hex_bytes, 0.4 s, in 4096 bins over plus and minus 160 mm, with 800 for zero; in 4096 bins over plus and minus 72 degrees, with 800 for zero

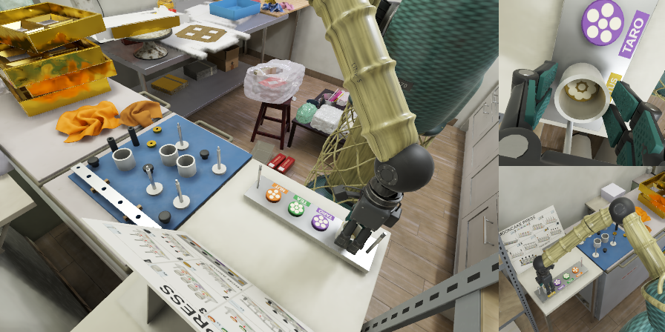R 282 510 285, 0 100 1, 58 -1 82, 66. Camera 567, 5 72 69, 100 -7 0

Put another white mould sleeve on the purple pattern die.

7FC80577A800800800695
